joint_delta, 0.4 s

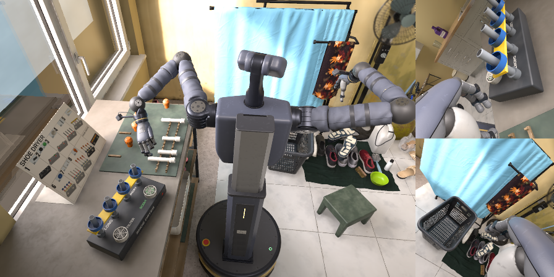R joints 36 117 -32 119 102 -50 16, 411 -459 262, 0 0 -100, 100 0 0, 96, tips 15 -12 123, 21 106 124, 4 106 125, -13 107 122, -28 104 102. L joints 105 18 96 132 -142 -56 60, 9 459 158, -6 -28 -96, 98 17 -11, 32, tips 15 -24 124, 24 -71 125, 6 -72 125, -10 -40 66, -21 -39 59. Torso joints 649. Base. Camera -861 76 1113, 71 9 -70, 11 -99 -1

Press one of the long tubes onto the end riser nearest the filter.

R500500500501499500501500 L503450663502558536508499t500502501i500500501m500501501r500500500l500500501 B500500500
